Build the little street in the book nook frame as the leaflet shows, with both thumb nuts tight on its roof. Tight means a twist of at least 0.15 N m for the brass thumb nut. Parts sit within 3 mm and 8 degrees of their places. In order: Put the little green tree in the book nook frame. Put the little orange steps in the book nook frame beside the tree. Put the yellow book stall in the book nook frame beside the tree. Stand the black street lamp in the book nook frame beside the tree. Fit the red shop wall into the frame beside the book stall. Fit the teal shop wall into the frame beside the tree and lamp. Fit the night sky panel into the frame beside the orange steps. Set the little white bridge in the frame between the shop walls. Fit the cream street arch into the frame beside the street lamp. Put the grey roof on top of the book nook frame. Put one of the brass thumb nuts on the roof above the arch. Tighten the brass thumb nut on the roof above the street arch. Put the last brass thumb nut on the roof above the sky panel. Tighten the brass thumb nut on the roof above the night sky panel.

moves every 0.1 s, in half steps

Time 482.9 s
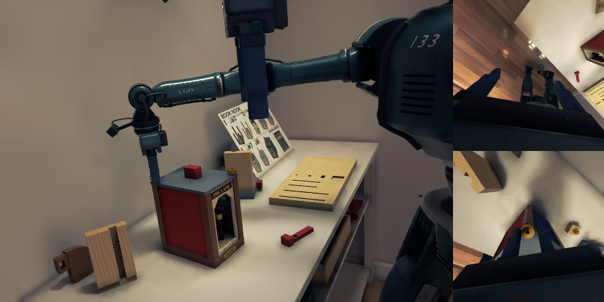C516 R451580482501600499473502596033e524523497 L513518364500600500498500600110e561476308

R500500500500378502500
R500500500498378500500
R500500502498376500500
R500500498500376500500
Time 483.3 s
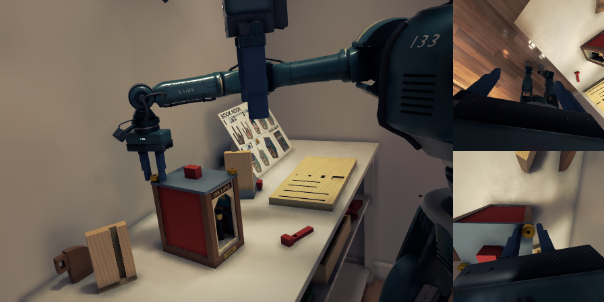C516 R451580482501600499404501528033e524523497 L513518364500600500498500600110e561476308

R500500500500378500500
R500500500500378500500
R500500500498376500500
R500500500498376500500
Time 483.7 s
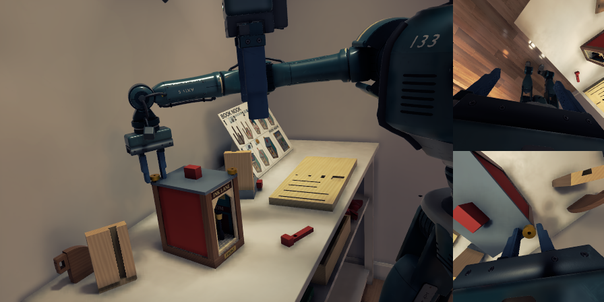C516 R451580482501600499418500442033e524523497 L513518364500600500498500600110e561476308

R500500500500378500500
R500500500500378500500
R500500500500384500500
R500500500500426500500
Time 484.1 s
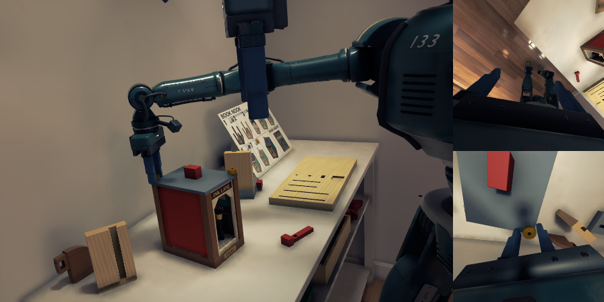C516 R451580482501600499492499400033e523523497 L513518364500600500498500600110e561476308

R500498500500472500500
hold
R500500500
R500502500500508500467
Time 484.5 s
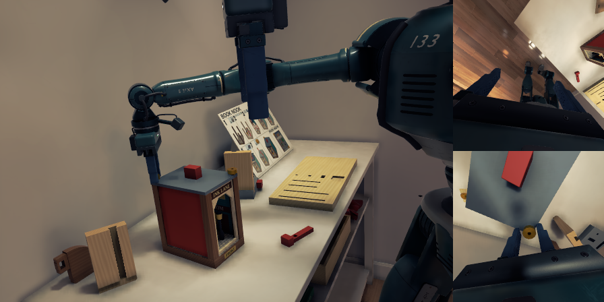C516 R451579482501600499505499400033e523522497 L513518364500600500498500600110e561476308

R500502500500550500500
R500500500500596500500
R500500502500620500500
R500500502500622500500
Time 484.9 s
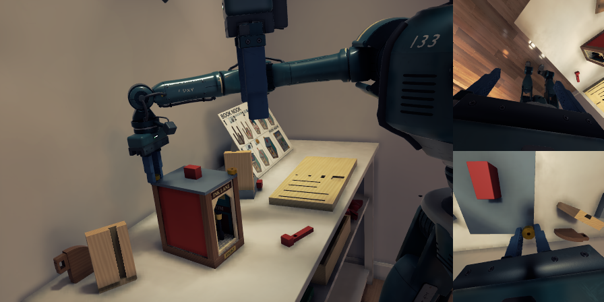C516 R451580481501600499450500413024e523523497 L513518364500600500498500600110e561476308

R500500502502622500500
R500500504502624500500
R500500504502624500500
R502500504500624498500
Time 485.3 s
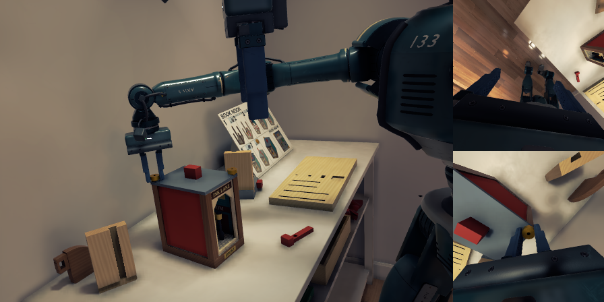C516 R450580481501600499401501485023e524523497 L512518364500600500498500600110e561476308

R502500502500624498500
R502500502502624498500
R502500502502624498500
R504500502500622498500
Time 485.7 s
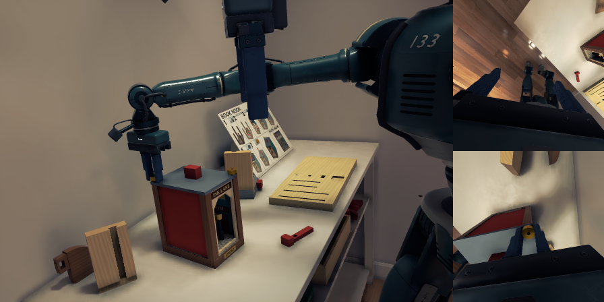C516 R450580481501600499427501568023e524523497 L512518364500600500498500600110e561476308

R504500502500622498500
R504500502500624498500
R504500502502624498500
R504500502500624498500
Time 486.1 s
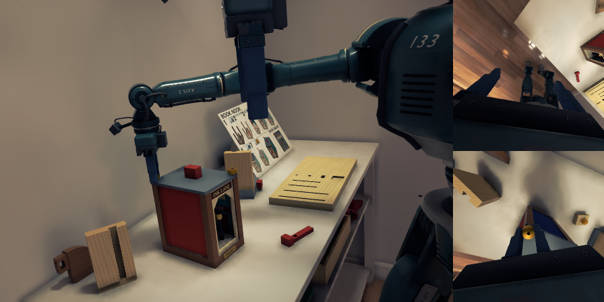C516 R450580482500600499508501600023e524523498 L512518364500600500498500600110e561476308

R504500500500622498500
R504500500500622498500
R504500498500622498500
R504500498500624498500
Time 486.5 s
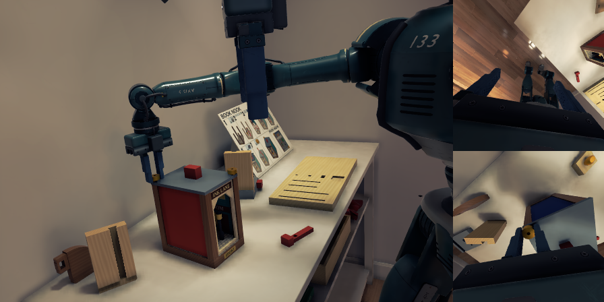C516 R450580482500600499583500556023e524524498 L512518364500600500498500600110e561476308

R504500498500624498500
R504500498500624498500
R502500498500622498500
R502500498500622498500
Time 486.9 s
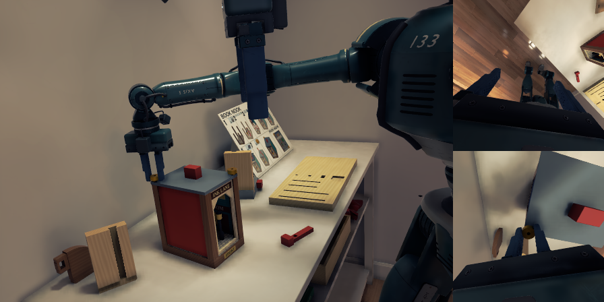C516 R450580482500600500596499471023e524524497 L513518364500600500498500600110e561476308

R502500498500624498500
R502500498500616498500
R502500498500572498500
R502500498500528500500
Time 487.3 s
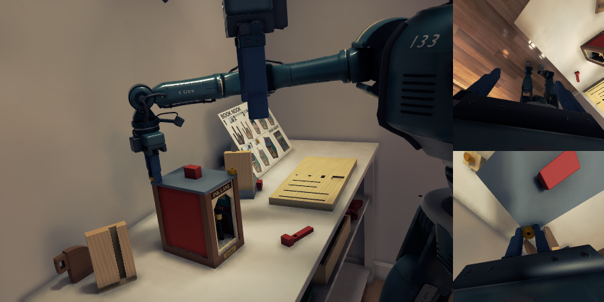C516 R451580482501600500550499413023e524524497 L513518364500600500498500600110e561476308

hold
hold
R500500500500450500510
R500500500498402500500
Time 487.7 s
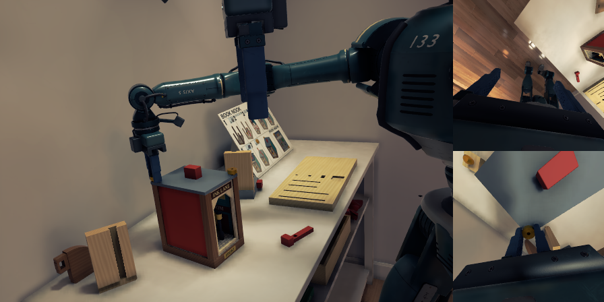C516 R451580482501600500558499418026e524524497 L512518364500600500498500600110e561476308

R500500500498380500500
R500500502500380500500
R500500500500380500500
R500498500500380500500
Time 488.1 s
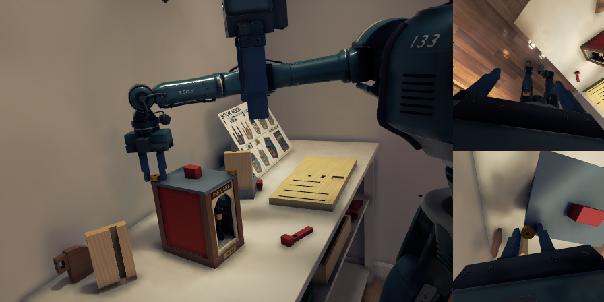C516 R451580482501600499600499492033e524524497 L513518364500600500498500600110e561476308

R500500500500380500500
R500500500500380500500
R500500500498380500500
R500500500498380500500
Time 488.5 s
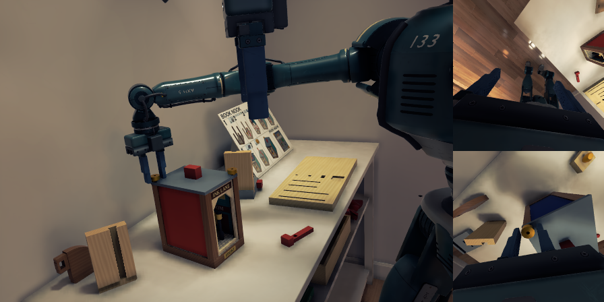C516 R451580482501600499570500571033e524523497 L513518364500600500498500600110e561476308

R500500500500382502500
R500500500500380502500
R500500502500380500500
R500500500500380500500
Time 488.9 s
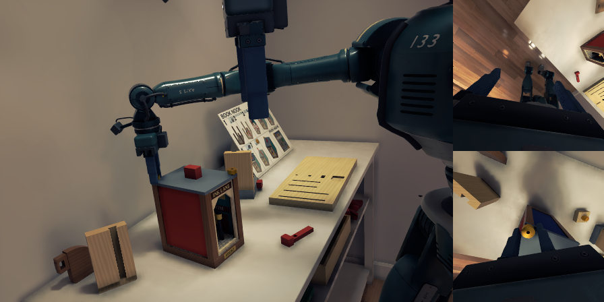C516 R451580482501600499490501600033e524523498 L513518364500600500498500600110e561476308

R500500498498380500500
R500500500498380500500
R500500500500382500500
R500500500500380500500
